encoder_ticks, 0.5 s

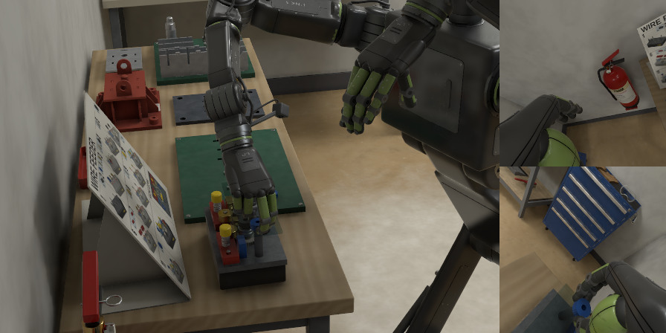R joints 108 31 -118 97 -56 36 146, 469 -28 990, 1 0 -100, 16 99 1, 16, tips 9 31 123, 24 59 125, 7 66 125, -10 43 56, -22 42 51. L joints 128 54 -80 113 95 -100 60, 403 211 1278, 0 0 -100, -100 0 0, 96, tips 15 12 123, 21 -106 124, 4 -106 125, -13 -107 122, -28 -104 102. Torso joints 447. Base. Camera 1109 1028 1766, -45 -76 -47, -85 53 -4
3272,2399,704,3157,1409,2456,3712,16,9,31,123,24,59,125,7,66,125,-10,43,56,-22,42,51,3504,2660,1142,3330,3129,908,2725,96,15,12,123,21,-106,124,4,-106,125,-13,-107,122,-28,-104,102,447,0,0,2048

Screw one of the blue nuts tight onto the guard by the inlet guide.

3273,2398,703,3155,1407,2455,3713,27,9,26,123,25,64,125,7,71,126,-10,43,56,-21,42,51,3505,2660,1143,3331,3129,908,2726,96,15,12,123,21,-106,124,4,-106,125,-13,-107,122,-28,-104,102,447,0,0,2048
